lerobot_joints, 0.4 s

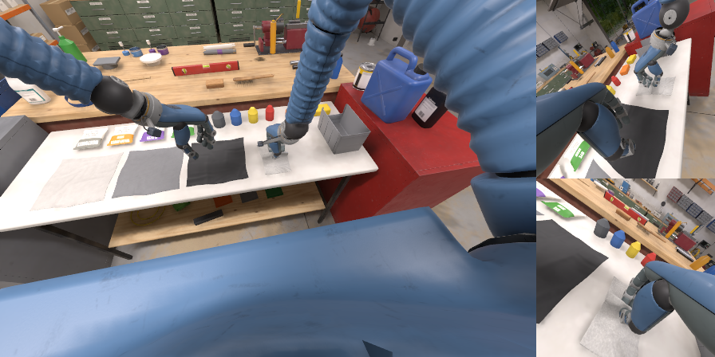R joints 120 -8 7 108 15 27 -8, 687 -162 824, 1 0 -100, 100 2 1, 7, tips 28 65 192, 37 95 197, 7 102 197, -22 103 194. L joints 132 22 21 114 22 3 -76, 639 149 970, 1 0 -100, -71 71 0, 43, tips 27 -41 198, 37 -109 200, 7 -109 200, -22 -110 194. Torso joints 320. Camera 94 -13 1474, 57 -11 -81, -19 -98 0
{"right_j1.pos": 119.6, "right_j2.pos": -7.9, "right_j3.pos": 6.5, "right_j4.pos": 107.9, "right_j5.pos": 15.4, "right_j6.pos": 27.2, "right_j7.pos": -7.7, "right_grip.pos": 5, "right_thumb_x.pos": 28.4, "right_thumb_y.pos": 65.5, "right_thumb_z.pos": 192.2, "right_index_x.pos": 36.7, "right_index_y.pos": 94.9, "right_index_z.pos": 196.7, "right_middle_x.pos": 7.0, "right_middle_y.pos": 101.8, "right_middle_z.pos": 197.5, "right_ring_x.pos": -22.0, "right_ring_y.pos": 103.3, "right_ring_z.pos": 193.6, "left_j1.pos": 132.2, "left_j2.pos": 22.4, "left_j3.pos": 20.9, "left_j4.pos": 113.7, "left_j5.pos": 21.7, "left_j6.pos": 3.0, "left_j7.pos": -75.6, "left_grip.pos": 28, "left_thumb_x.pos": 26.6, "left_thumb_y.pos": -40.6, "left_thumb_z.pos": 198.0, "left_index_x.pos": 37.0, "left_index_y.pos": -109.1, "left_index_z.pos": 199.6, "left_middle_x.pos": 6.9, "left_middle_y.pos": -109.1, "left_middle_z.pos": 199.5, "left_ring_x.pos": -22.1, "left_ring_y.pos": -109.9, "left_ring_z.pos": 193.7, "t1.pos": 320.4}

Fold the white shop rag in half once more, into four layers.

{"right_j1.pos": 119.5, "right_j2.pos": -7.9, "right_j3.pos": 6.5, "right_j4.pos": 107.9, "right_j5.pos": 15.4, "right_j6.pos": 27.3, "right_j7.pos": -7.7, "right_grip.pos": 0, "right_thumb_x.pos": 28.4, "right_thumb_y.pos": 70.5, "right_thumb_z.pos": 191.2, "right_index_x.pos": 36.7, "right_index_y.pos": 89.0, "right_index_z.pos": 195.5, "right_middle_x.pos": 7.0, "right_middle_y.pos": 96.6, "right_middle_z.pos": 196.8, "right_ring_x.pos": -22.0, "right_ring_y.pos": 97.7, "right_ring_z.pos": 193.6, "left_j1.pos": 132.2, "left_j2.pos": 22.4, "left_j3.pos": 20.9, "left_j4.pos": 113.7, "left_j5.pos": 21.7, "left_j6.pos": 3.0, "left_j7.pos": -75.6, "left_grip.pos": 28, "left_thumb_x.pos": 26.9, "left_thumb_y.pos": -40.7, "left_thumb_z.pos": 198.0, "left_index_x.pos": 37.0, "left_index_y.pos": -109.3, "left_index_z.pos": 199.5, "left_middle_x.pos": 6.9, "left_middle_y.pos": -109.7, "left_middle_z.pos": 199.5, "left_ring_x.pos": -22.0, "left_ring_y.pos": -110.3, "left_ring_z.pos": 193.6, "t1.pos": 320.4}
